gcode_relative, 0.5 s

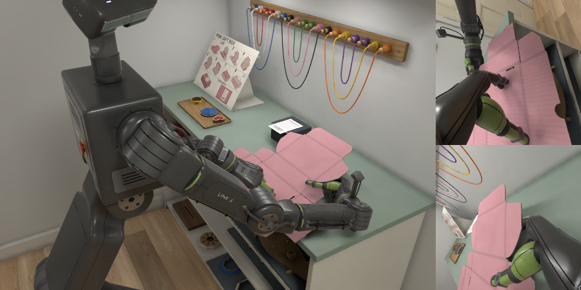R 601 -124 885, -23 96 -14, 96 21 -19, 88, tips 15 -5 124, 24 98 125, 7 98 125, -10 40 66, -21 39 60. L 414 -33 841, 46 21 -87, -45 89 -2, 96, tips 18 11 124, 24 -106 124, 6 -105 126, -10 -40 66, -21 -39 59. Base. Camera -152 -862 1614, 40 76 -51, 88 -48 -2

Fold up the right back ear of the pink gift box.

T1 G91 G1 X0.3 Y0.1 Z-0.2
T1 M100 (index) -0.5 1.0 0.0
T2 G91 G1 X15.0 Y1.3 Z7.6 A9.7 B4.0 C-14.3 S96.0
T2 M100 (thumb) -2.0 0.5 0.5
T2 M100 (index) 0.0 1.0 0.0
T2 M100 (middle) -0.2 -1.2 0.1
